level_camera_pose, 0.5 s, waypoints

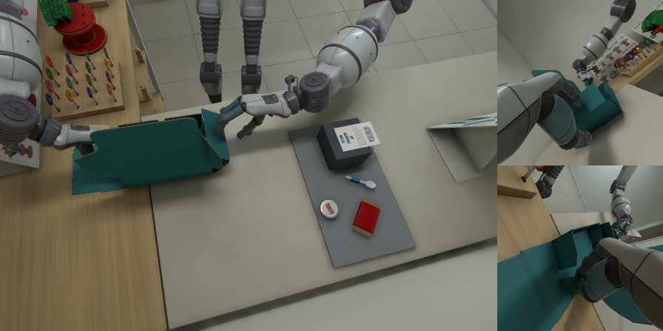R -336 759 325, 25 88 -41, 85 1 53, 0, tips 22 48 152, 31 64 154, 7 66 154. L -19 735 431, -60 72 -34, 72 68 15, 59, tips 21 -19 153, 30 -99 155, 5 -98 155. Base. Camera 1633, 4 92 40, 100 -4 0
R416690331525588459585501553000t500500500i500500500m500500500 L495684358440572466572568515059t500500500i500500500m500500500 B500500500

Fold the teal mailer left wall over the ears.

R416691331524588460585500553000t505528488i498482492m500490495 L487686355438569463569571514061t500501501
